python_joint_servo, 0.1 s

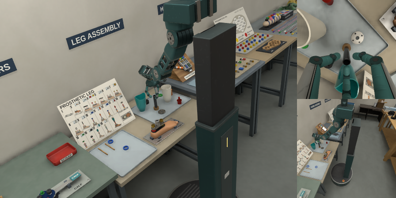R joints 16 34 46 -39 -66 -103, 542 -203 122, 0 0 -100, -15 99 0, 38, tips 0 -27 153, 24 14 152, -24 14 153. Torso joints 804. Base. Camera -761 992 1119, 65 -57 -50, -71 -69 -14
arm.servo_j([0.286, 0.590, 0.803, -0.689, -1.156, -1.799])
arm.gripper.move(0.038)
arm.move_thumb(0.000, -0.027, 0.153)
arm.move_index(0.024, 0.014, 0.152)
arm.move_middle(-0.024, 0.014, 0.153)
torso.move(0.804)
base.move(0.000, 0.000, 0.000)

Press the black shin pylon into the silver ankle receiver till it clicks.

arm.servo_j([0.286, 0.595, 0.773, -0.697, -1.136, -1.779])
arm.move_middle(-0.024, 0.013, 0.153)
